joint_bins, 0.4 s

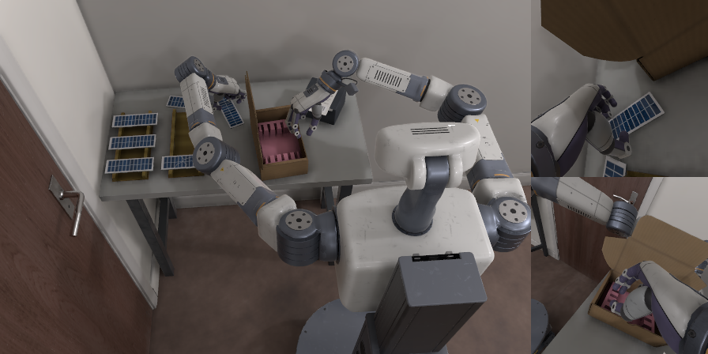R joints 89 3 -80 70 125 -69 -33, 463 174 945, -33 10 -94, -15 98 16, 18, tips 15 31 124, 24 64 125, 6 65 125, -10 40 66, -21 39 60. L joints 74 36 -49 32 91 -85 -82, 691 393 820, 6 4 -100, -35 94 1, 33, tips 15 -14 109, 15 -80 110, 6 -44 74, -10 -41 66, -21 -39 60. Torso joints 566. Base. Camera -432 289 2049, 56 0 -83, -5 -100 -4

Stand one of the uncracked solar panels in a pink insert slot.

144 158 129 187 98 186 164 54 128 124 129 128 130 128 128 129 128 128 128 128 127 128 129 128 128 128 128 128 128 128 87 128 128 128 128 128 128 128 128 128 128 128 128 128 128 128 127 128 128 128
